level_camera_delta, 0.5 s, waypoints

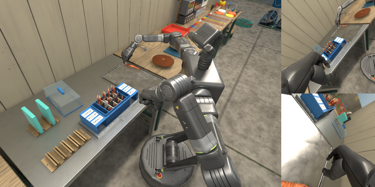R -70 797 1261, -25 95 18, -58 0 -81, 16, tips 15 25 124, 15 68 126, 7 43 74, -10 40 66, -21 39 60. L 85 516 476, 0 100 0, 57 0 -82, 9, tips 15 -30 124, 16 -65 126, 6 -43 74, -10 -40 66, -21 -40 59. Base. Camera 1753, 5 68 73, 100 -7 0

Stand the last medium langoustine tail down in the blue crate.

R511543590497488495500t500500500i500500500m500500500l500500500 L499500501500500500501t500500500i501500500m500500500r500499499l500500499 B500500500
